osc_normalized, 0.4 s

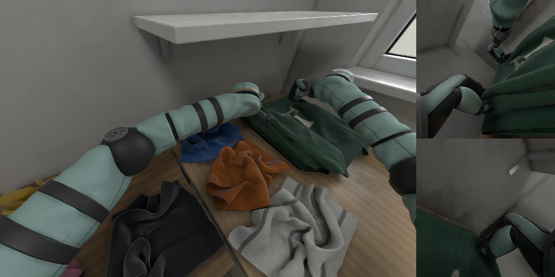R 824 -370 925, 45 -1 -89, 89 -4 45, 2, tips 11 28 104, 18 40 105, 3 44 108. L 711 -188 923, 38 -22 -90, -78 45 -44, 1, tips 12 -37 103, 17 -51 105, 5 -51 104. Base. Head 0 26. Camera 250 -2 1217, 72 0 -69, 0 -100 0

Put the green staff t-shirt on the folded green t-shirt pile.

[0.155, 0.101, -0.095, 0.001, -0.023, -0.017, 1.00, 0.000, 0.000, 0.000, 0.000, 0.000, 0.000, 0.000, 0.000, 0.000, 0.178, 0.117, -0.090, 0.003, 0.000, 0.017, 0.99, 0.000, 0.000, 0.000, 0.000, 0.000, 0.000, 0.000, 0.000, 0.000, 0.000, 0.000, 0.000, 0.000, 0.000]
